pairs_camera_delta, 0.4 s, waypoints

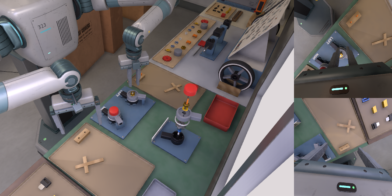R -250 104 831, -4 67 74, -94 22 -25, 128. L -64 -73 1070, -4 67 74, 95 -21 24, 27. Base. Camera 1642, 4 -67 -74

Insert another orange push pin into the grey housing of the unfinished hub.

R: position x=+1 y=-1 z=+0 rotation rx=-0.1 ry=+0.0 rz=+0.0 | L: position x=+13 y=-77 z=+89 rotation rx=-0.9 ry=+9.5 rz=+10.5 grip=-2
